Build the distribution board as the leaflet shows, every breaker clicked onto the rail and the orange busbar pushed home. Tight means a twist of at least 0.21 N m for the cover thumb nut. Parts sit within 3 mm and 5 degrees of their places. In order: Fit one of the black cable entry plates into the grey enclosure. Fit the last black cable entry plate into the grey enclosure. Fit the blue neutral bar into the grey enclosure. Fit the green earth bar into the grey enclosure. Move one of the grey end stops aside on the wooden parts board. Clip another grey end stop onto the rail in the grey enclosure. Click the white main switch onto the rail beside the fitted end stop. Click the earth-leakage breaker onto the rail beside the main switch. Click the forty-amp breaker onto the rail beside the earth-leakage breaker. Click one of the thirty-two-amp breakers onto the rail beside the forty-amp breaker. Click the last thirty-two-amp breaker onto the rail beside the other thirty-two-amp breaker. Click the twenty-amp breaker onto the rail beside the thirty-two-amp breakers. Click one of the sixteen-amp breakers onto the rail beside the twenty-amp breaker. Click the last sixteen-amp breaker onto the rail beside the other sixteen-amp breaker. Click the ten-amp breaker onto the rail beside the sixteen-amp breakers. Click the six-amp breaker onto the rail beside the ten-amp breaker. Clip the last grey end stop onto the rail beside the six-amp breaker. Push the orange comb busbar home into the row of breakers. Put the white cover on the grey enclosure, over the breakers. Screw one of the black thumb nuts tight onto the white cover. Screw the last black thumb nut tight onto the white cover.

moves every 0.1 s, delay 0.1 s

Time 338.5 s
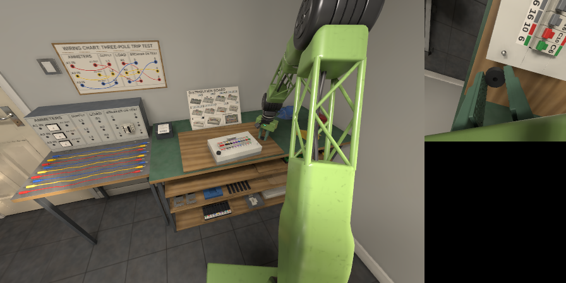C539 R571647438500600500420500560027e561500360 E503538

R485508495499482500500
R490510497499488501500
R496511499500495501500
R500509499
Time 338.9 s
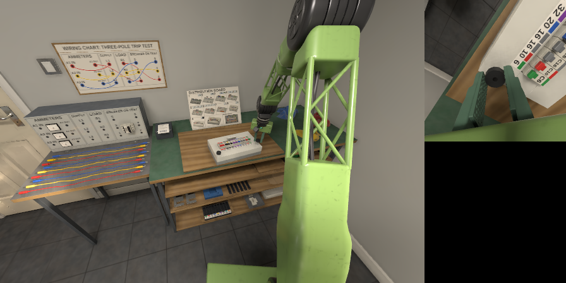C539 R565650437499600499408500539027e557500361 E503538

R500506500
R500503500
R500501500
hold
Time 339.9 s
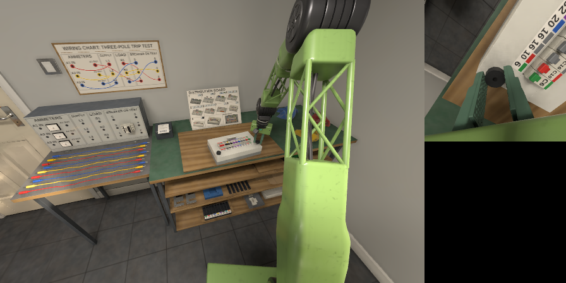C539 R566653438499600499408499539027e558502363 E503538

R501503503
R501504502
R501505502
R500505500
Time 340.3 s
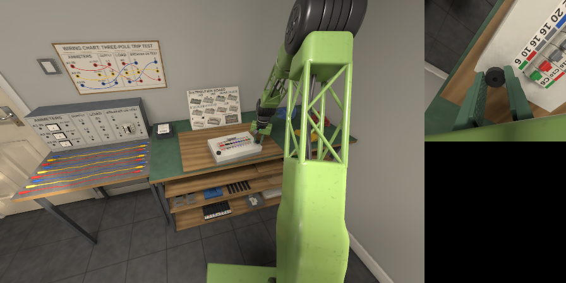C539 R567655439500600500408500538027e558503365 E503538

R500506500
R500505500
hold
hold
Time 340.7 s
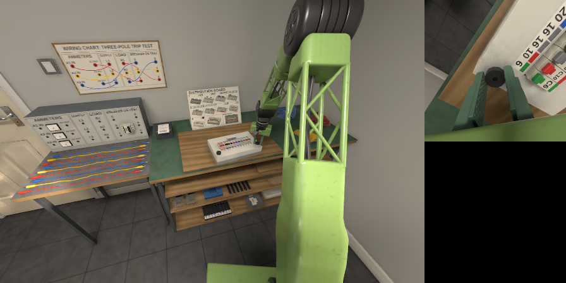C539 R566657439500600500408500538027e558504366 E503538

R500501500500517500500
R500500500500534500500
R500500500500540500500
R500500500500540500500
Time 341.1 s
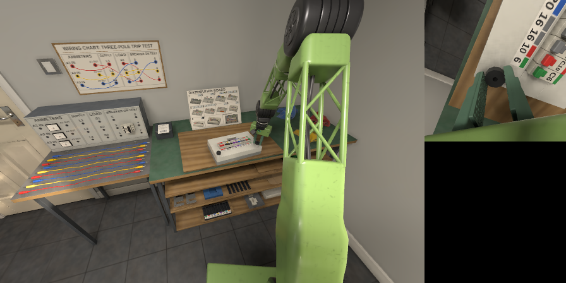C539 R566657439500600500420500560027e558504366 E503538

R500500500500540500500
R500500499500540500500
R500500499500540500500
R500500499500540500500
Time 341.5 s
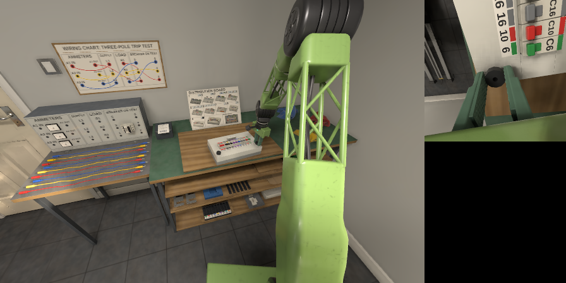C539 R566657439500600500468500595027e558504366 E503538

R500500499500540500500
R500500499500540500500
R500500499500540500500
R500500499500540500500
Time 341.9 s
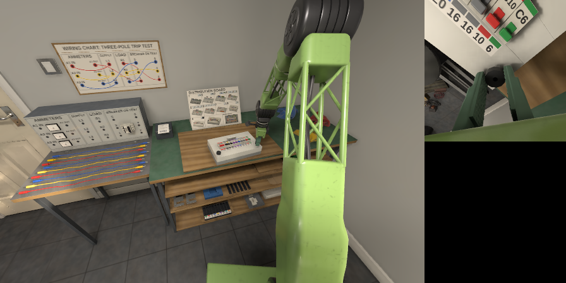C539 R566657439500600500528500596027e558504366 E503538

R500500499500540500500
R500500499500540500500
R500500499500540500500
R500500499500540500500
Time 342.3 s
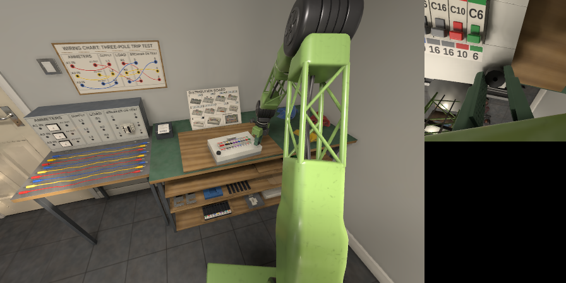C539 R566657439500600500578500563027e558504366 E503538

R500500499500540500500
R500500499500540500500
R500500499500540500500
R499500499500540500500
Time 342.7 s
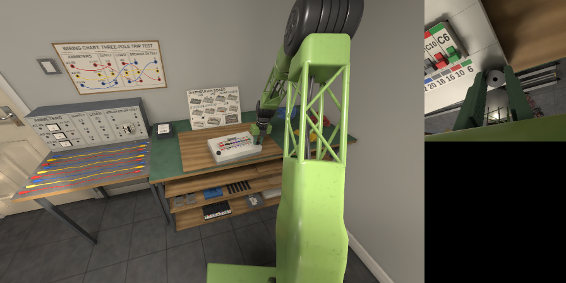C539 R566657439500600500600500508027e558504366 E503538

R499500499500540500500
R499500499500540500500
R500500499500540500500
R499500499500540500500
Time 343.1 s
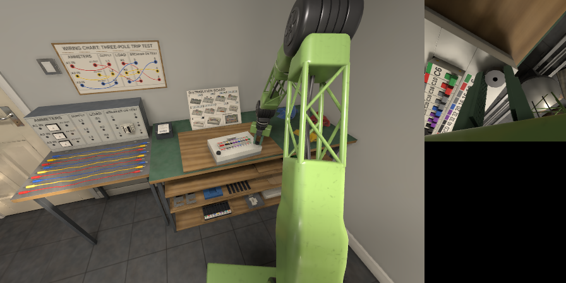C539 R566657439500600500586500450027e558504366 E503538

R499500499500541500500
R499500499500540500500
R499500499500540500500
R499500499500540500500
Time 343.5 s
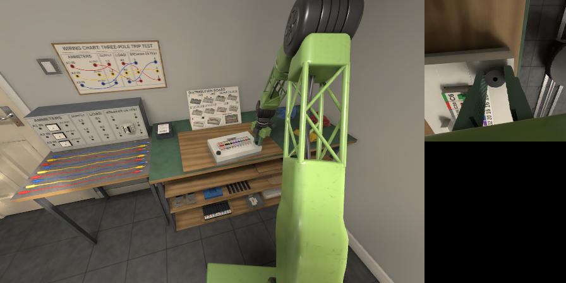C539 R566657439500600500542500409027e558504366 E503538

R499500500500540500500
R499500500500540500500
R499500500500540501500
R499500500500540501500
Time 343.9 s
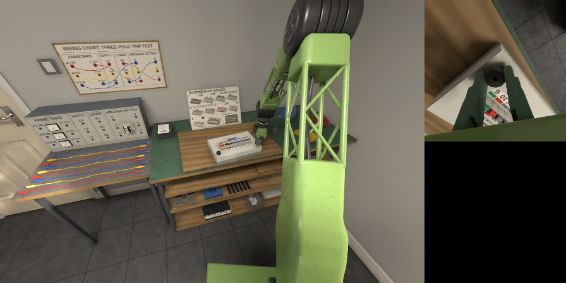C539 R566657439500600500483500401027e558504366 E503538

R499500500500540500500
R499500500500540500500
R499500500500540500500
R500500500500540500500
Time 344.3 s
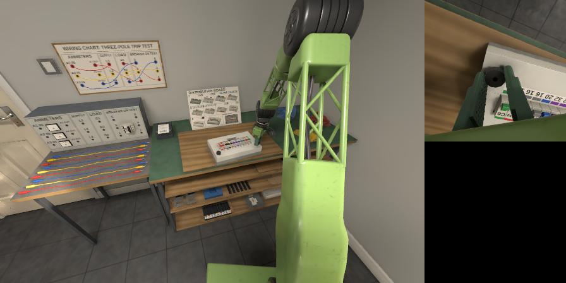C539 R566657439500600500430500429027e558504366 E503538

R500500500500540501500
R500500500500538500500
R499500500500524500500
hold
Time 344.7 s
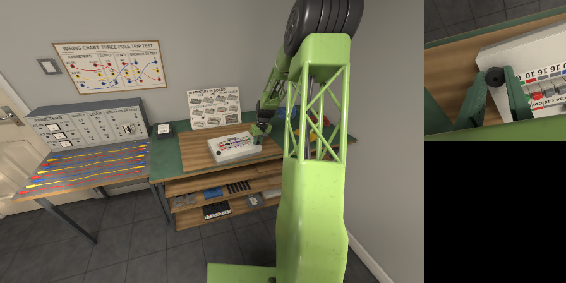C539 R566657439500600500402500480027e558504366 E503538

hold
hold
R500500500
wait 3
R499500500500494500510
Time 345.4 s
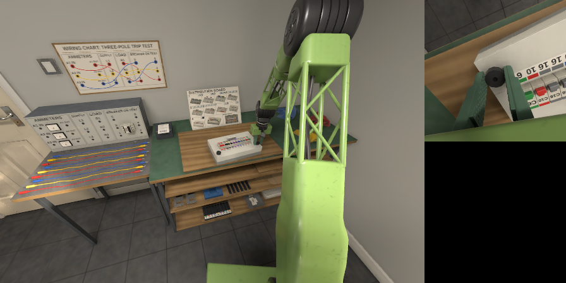C539 R566657439500600500401500487027e558504366 E503538

R499499499500485500507
R500499499500473500500
R500500500500464500500
R500501501500460500500
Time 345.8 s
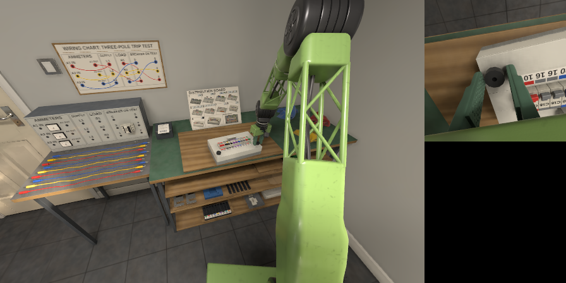C539 R566656439500600500409500459034e558504365 E503538

R500500500500459500500
R501499500500459500500
R500500500499459500500
R500501500499458500500
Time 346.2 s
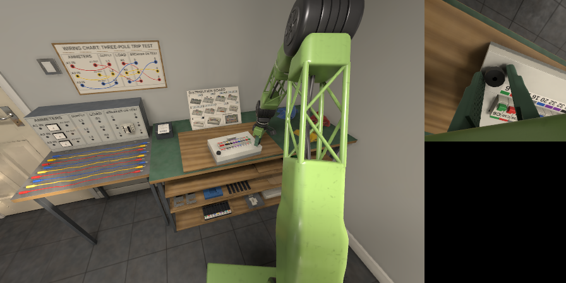C539 R566656439500600500450500414034e558504365 E503538

R500500500500458500500
R500499500500459500500
R500500500500459500500
R500501500500459500500
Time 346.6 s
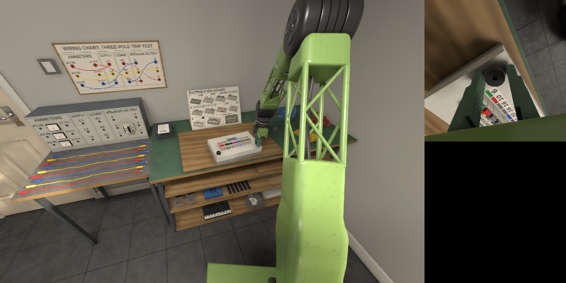C539 R566657439500600500518500402034e558504366 E503538

R500500500500459500500
R500500500500459500500
R500500500500459500500
R500500500500459500500
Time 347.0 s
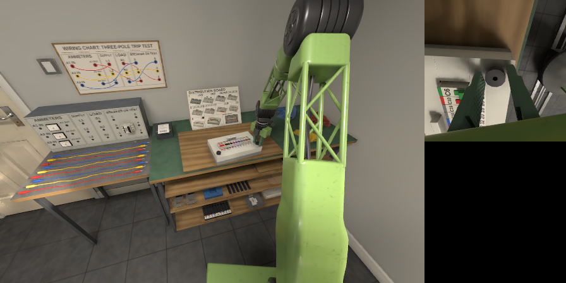C539 R566657439500600500572500430034e558504366 E503538

R500500500500458500500
R500500500500458500500
R500500500500459500500
R500500500500459500500
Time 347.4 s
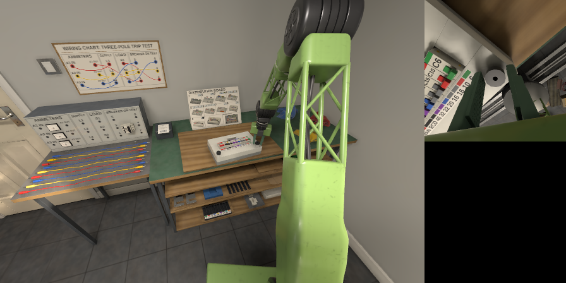C539 R566657439500600500598500478034e558504366 E503538

R500500500500459500500
R500500500500459500500
R500500500500459500500
R500500500500459500500
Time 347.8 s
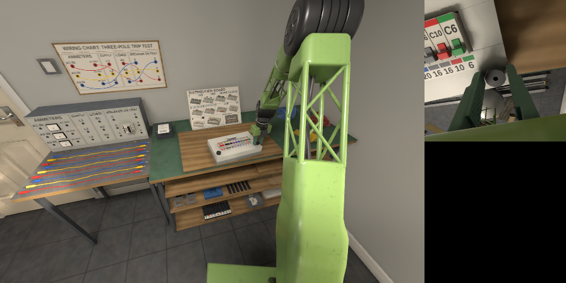C539 R566657439500600500592500539034e558504366 E503538

R500500500500459500500
R500500500500459500500
R500500500500459499500
R500500500500458499500
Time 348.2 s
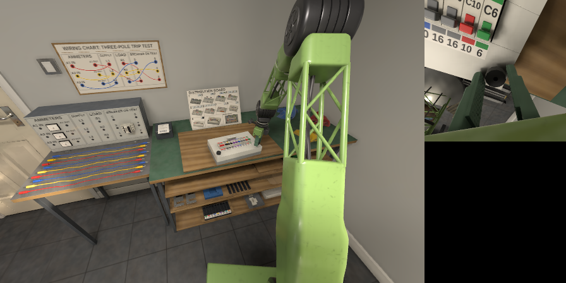C539 R566657439500600500545500589034e558504366 E503538

R500500500500458500500
R500500500500459500500
R500500500500459500500
R500500500500459500500
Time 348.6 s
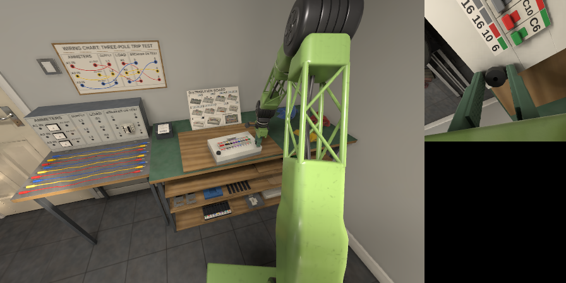C539 R566657439500600500492500600034e558504366 E503538

R500500500500459500500
R500500500500459500500
R500500500500459500500
R500500500500459500500
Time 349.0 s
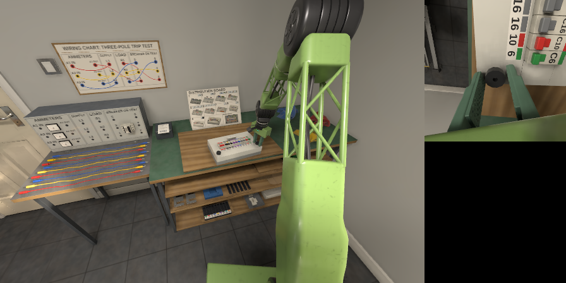C539 R566657439500600500435500576034e558504366 E503538

R500500500500459500500
R500500500500469500500
R500500500500486500500
hold
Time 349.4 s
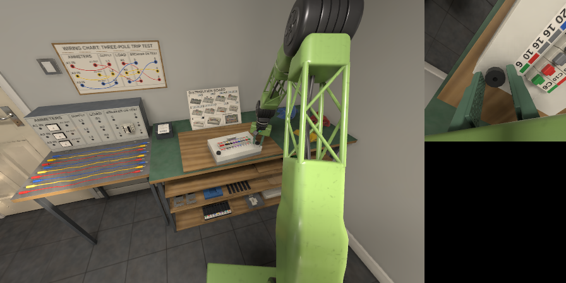C539 R566657439500600500406500534034e558504366 E503538

hold
R500500500500507500486
R500500500500515500500
R500500500500526500500
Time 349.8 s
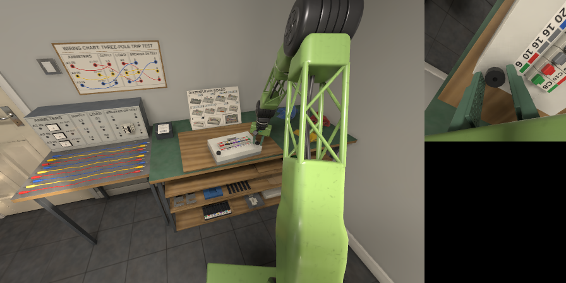C539 R566657439500600500409500541031e558504366 E503538

R500500500500536500500
R500500500500541500500
R500500500500542500491
R500500500500541500500
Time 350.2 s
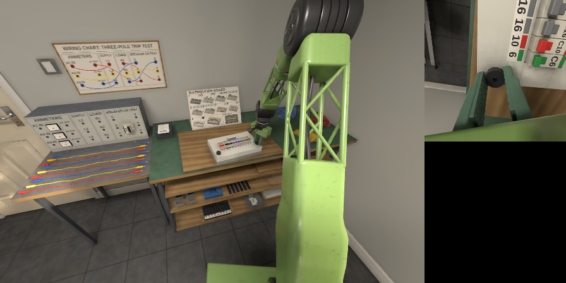C539 R566657439500600500443500582026e558504366 E503538

R500500500500541500500
R500500500500541500500
R500500500500541500500
R500499500500542500500
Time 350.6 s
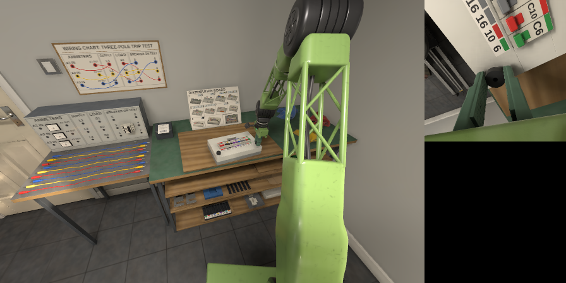C539 R566657439500600500501500600025e558504366 E503538

R500499500500542500500
R500499500500541500500
R500499499500541500500
R500499499500541500500
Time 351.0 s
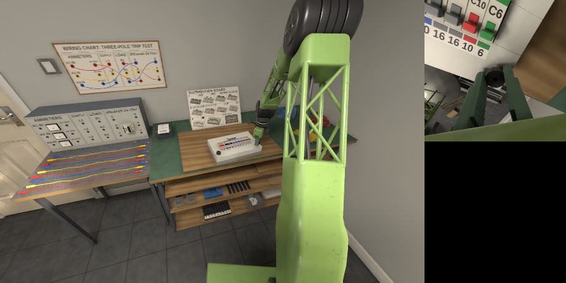C539 R566657439500600500559500580025e558504366 E503538

R500499499500541500500
R500499499500542500500
R500499499500542500500
R500499499500541500500
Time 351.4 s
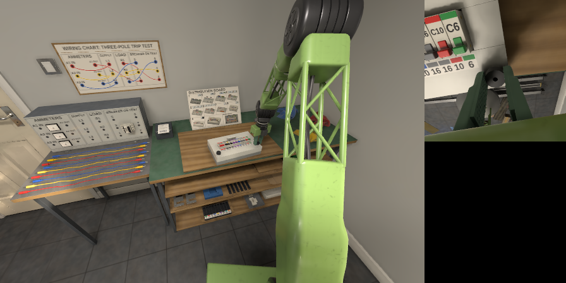C539 R566657439500600500595500530025e558504366 E503538

R500499499500541500500
R500499499500541500500
R499499499500541500500
R499499499500542500500
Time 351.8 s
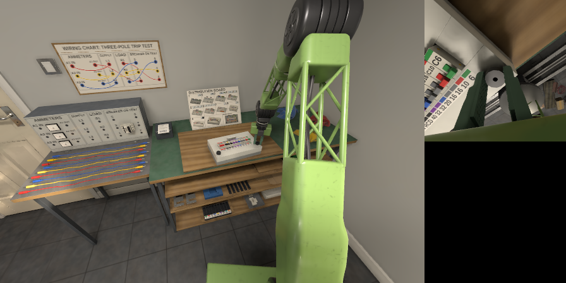C539 R566657439500600500595500469025e558504366 E503538

R500499499500542500500
R500499499500541500500
R499499499500541500500
R499499500500541500500
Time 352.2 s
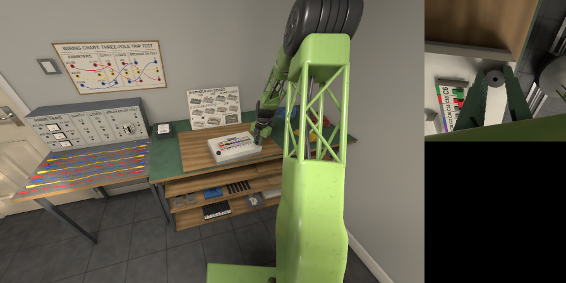C539 R566657439500600500559500419025e558504366 E503538

R499499500500541500500
R499499500500541500500
R499499500500542500500
R499499500501542500500
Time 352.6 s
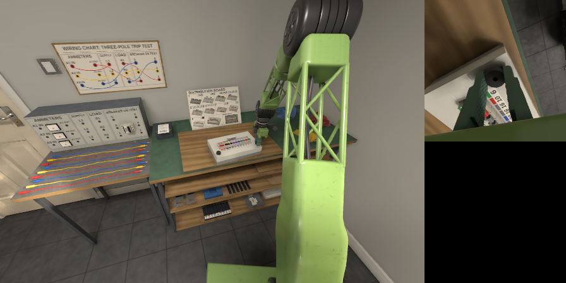C539 R566657439500600500501500400025e558504366 E503538

R499499500501541500500
R499499500500541500500
R499499500500541500500
R499499500501541500500
